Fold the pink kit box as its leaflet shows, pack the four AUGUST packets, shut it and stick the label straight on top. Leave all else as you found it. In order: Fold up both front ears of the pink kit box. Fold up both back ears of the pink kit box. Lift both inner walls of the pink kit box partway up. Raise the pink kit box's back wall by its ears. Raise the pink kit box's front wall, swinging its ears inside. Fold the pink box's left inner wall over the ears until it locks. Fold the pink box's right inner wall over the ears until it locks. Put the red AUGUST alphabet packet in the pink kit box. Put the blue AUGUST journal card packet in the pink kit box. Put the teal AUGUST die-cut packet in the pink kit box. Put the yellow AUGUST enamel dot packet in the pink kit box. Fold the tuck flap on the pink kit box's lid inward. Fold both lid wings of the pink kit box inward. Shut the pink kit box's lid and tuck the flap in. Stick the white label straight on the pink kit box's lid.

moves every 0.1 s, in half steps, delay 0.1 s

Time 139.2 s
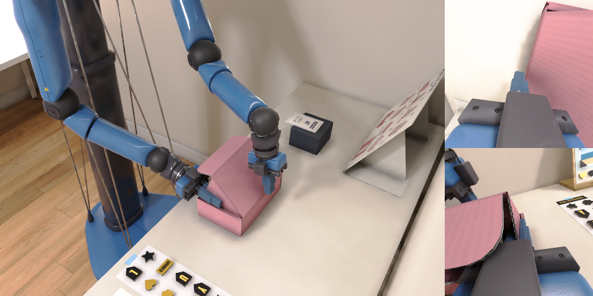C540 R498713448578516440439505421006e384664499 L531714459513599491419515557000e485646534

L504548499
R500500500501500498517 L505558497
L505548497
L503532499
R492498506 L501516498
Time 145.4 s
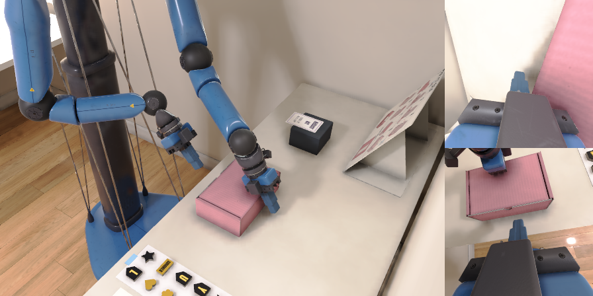C540 R479712483555574461442500419000e370661495 L536729455542586470430552550000e479651540

L504508499
R503502499 L501500503
L496486505
L486462510
L479436514
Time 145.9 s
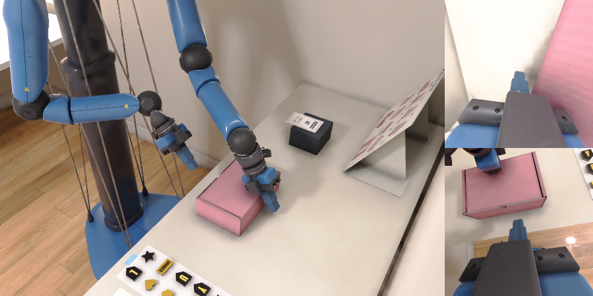C540 R477712482554574461442500419000e366660495 L536728455543585470431552550000e478652541

L483424520
L492426520
L500440519
L505456516
L505478512
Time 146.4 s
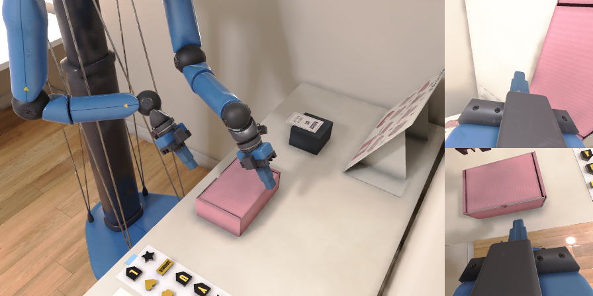C540 R477711482554574461442500419000e366660495 L533709461543585469431553549000e473657550

L501492503
hold
hold
hold
hold
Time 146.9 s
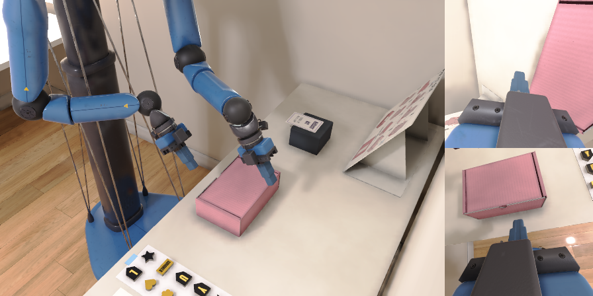C540 R477711482554574461442500419000e366660495 L533708462543585469431553549000e473658552

R486498483 L505500512492492506526
R471498464 L511500526483482514500
R451496441 L520498544473470521500
R437496426 L524496556462460528500
R433496420 L526498563457456531500
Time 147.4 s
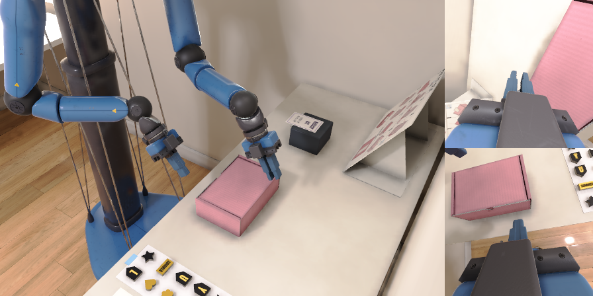C540 R469711472554575462442501419000e359658499 L537707468539584463418550528019e473659557

R437496421498500499500 L528498563456456532500
R447496435 L532498565456454532500
R462496453 L535496568454452534500
R479498473 L535496568453452536500
L535496568453450536500
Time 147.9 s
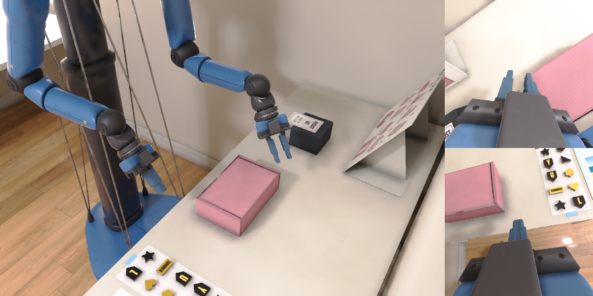C540 R455710455555574461442501419000e355654519 L545707486533576444406520472026e468663572

L535494568454450534500
L535494570454452534500
L535494570454452534500
L536496572454450534500
L538496573453450536500
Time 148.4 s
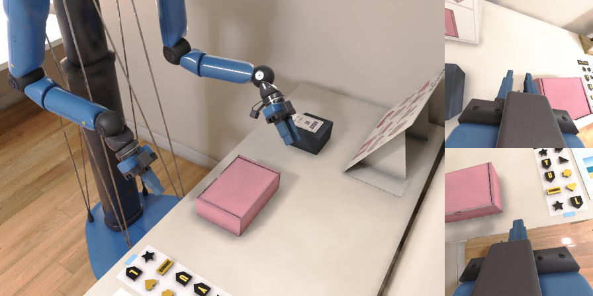C540 R454710455555574461442500419000e356654520 L555705505540559430431469434026e461664580

L538496573453452536500
L540494573454452534500
L538496573456450534500
L537496575455450536500
L537496575454450534500
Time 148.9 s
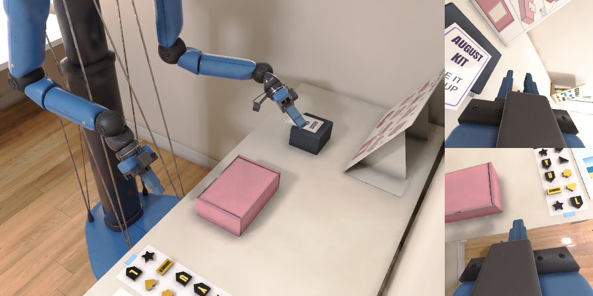C540 R454710455555574461442500419000e356654520 L566704526556545430482424438026e456664582

L538496573454452532500
L537498570459456531500
L528498557467464525500
L519498539476474518500
L510498520487486508500
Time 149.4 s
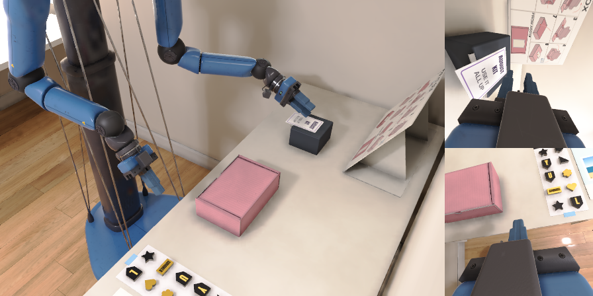C540 R454710455555574461442500419000e356654520 L575703544570537440525407472026e456664581

L505498506497496503500
L500500500
hold
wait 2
B499500501
B491495505
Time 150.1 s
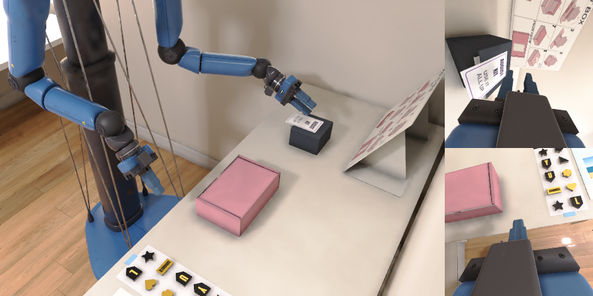C540 R454710455555574461442500419000e356654520 L576703545571537441529407476026e456664581

B479488511
B468481516
B463477519
B463477519
B468481516
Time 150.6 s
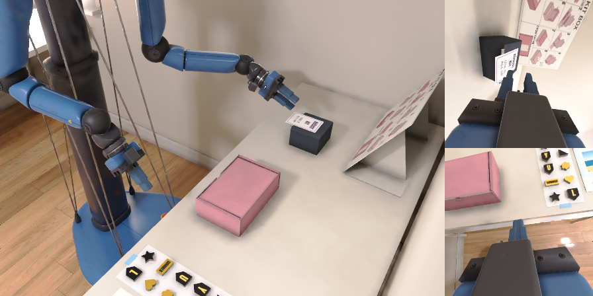C540 R443710460556574464446500416000e343654520 L560703556574537445530407478026e441664585

B478487512
B490494506
hold
hold
hold
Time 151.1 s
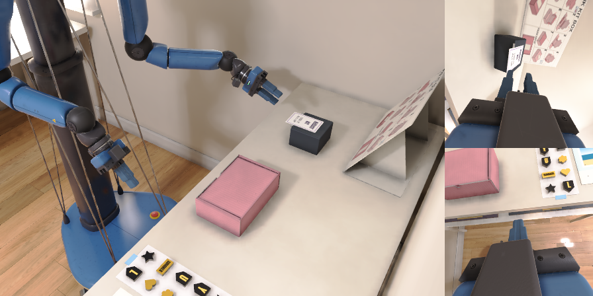C540 R436710462558574466449500414000e332654519 L550703562576537447531407478026e427664588

hold
hold
hold
hold
hold
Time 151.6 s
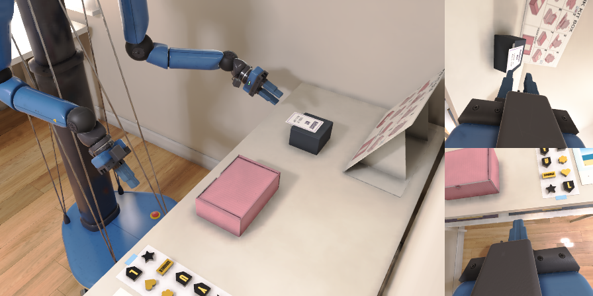C540 R436710462558574466449500414000e333654519 L550703562576537447530407478026e428664588

hold
hold
hold
Re500506500 Le498508499
R498498499e497514501 Le496514499
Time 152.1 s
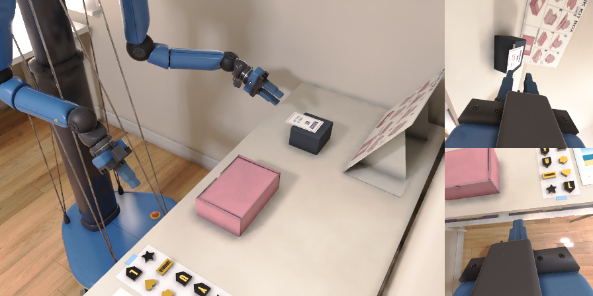C540 R436710462558574466449500414000e333654519 L550703562576537447531407478026e428664588

R500498500e497518501 L500498500e496520501
Re497522501 Le496524501
Re497528501 Le496530501
R500498500e497532501 Le496534501
Re497536501 Le496538501
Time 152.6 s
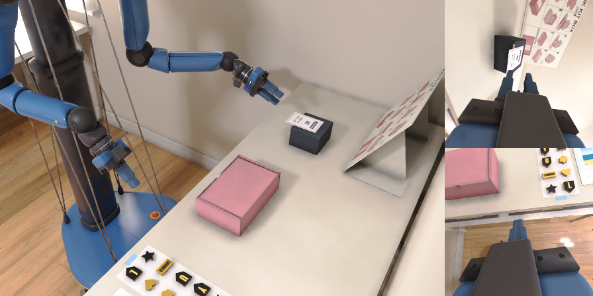C540 R436710462558574466449500414000e332659519 L550703562576538447531407478026e427669588

Re500540500 Le496540499
Re500542500 Le498542499
Re501542498 Le498542499
Re503542499 Le500542500
Re505544497 Le502540501
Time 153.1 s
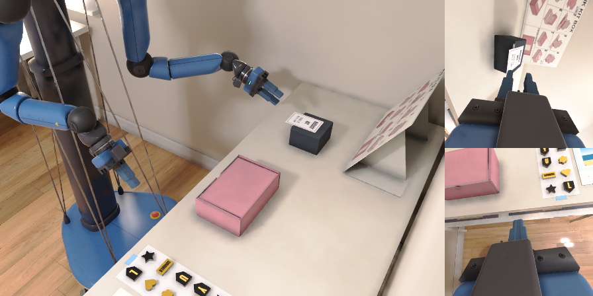C540 R436710462557574466449500414000e332670520 L550703562576538447531407478026e426680588

Re505544497 Le502540501
Re505542497 Le504538501
R500500500e505538497 Le504536501
Re505534497 Le504530499
Re505528497 L500500500e504526501
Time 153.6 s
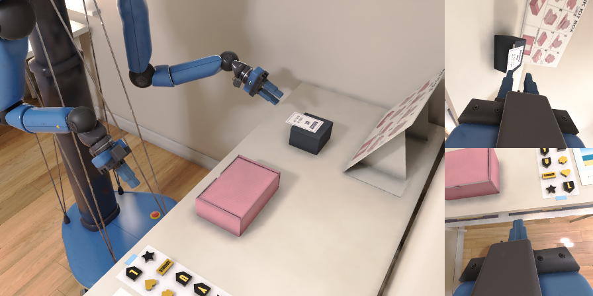C540 R436710462558574466449500414000e333682519 L550703562576538447531407478026e426691588

R500500500e505522497 Le504520501
R500502500e503516497
Re503510499
hold
hold
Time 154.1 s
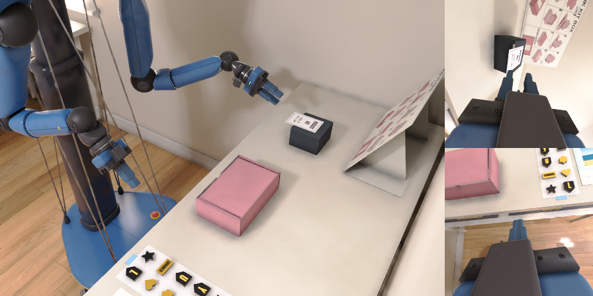C540 R436710462558574466449500414000e334687518 L550703562576538447531407478026e427696588

L503510497495500494500
L506522494491500489500
L512536489487500481500
L515544486485500474500
L519546485483500474500
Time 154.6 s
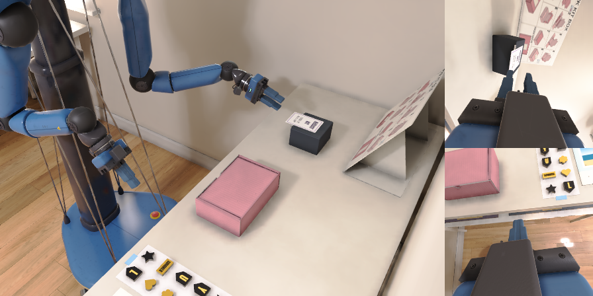C540 R436710462558574466449500414000e334687518 L552708560579525444520403486026e426696588

L524540484484500478500
L528526484488500484500
L531514482493498489500
L529506480497500495500
L525500481
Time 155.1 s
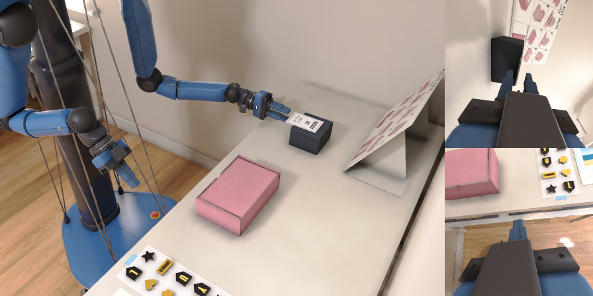C540 R436710462558574466449500414000e334687518 L559717555582506443505400497026e432696588

L519498485
L513500492500500500500
L508498496
hold
hold
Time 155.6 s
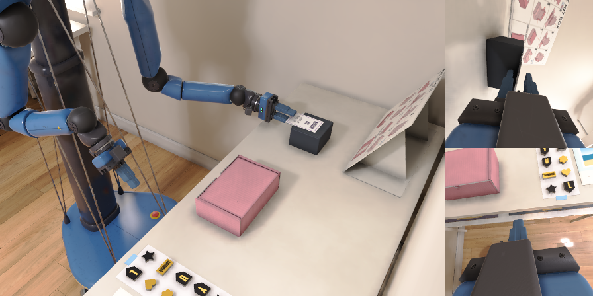C540 R436710462558574466449500414000e334687518 L563716552582505443504400497026e437696588

L498500499500500500474
hold
hold
hold
hold
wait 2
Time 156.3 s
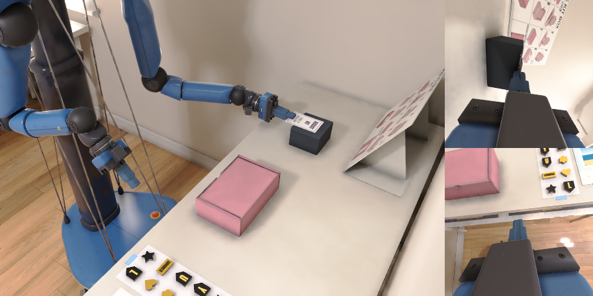C540 R436710462558574466449500414000e334687518 L563716552582505443504400497000e437696588

hold
R517498493498488499500 L499498502
R534498484497474501500 L499492502501500503500
R557498472496458501500 L497484501505500506500
R578496464492444500500 L496476501507500511500
